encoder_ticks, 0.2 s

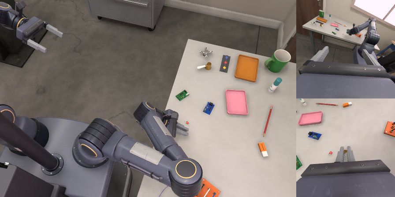R joints -69 -57 -97 145 45 -100 126, 206 -513 49, 4 -77 -64, -100 -6 0, 10. L joints 4 21 -1 98 48 88 77, 404 81 287, -23 -92 -32, -95 14 27, 110. Torso joints 514. Camera -213 -441 1055, 48 10 -87, 18 -98 -1
1266,1399,944,3700,2561,908,3484,10,2089,2288,2035,3159,2589,3045,2923,110,514

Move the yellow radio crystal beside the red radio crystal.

1191,1419,855,3735,2555,888,3577,8,2088,2287,2035,3159,2589,3045,2924,110,513
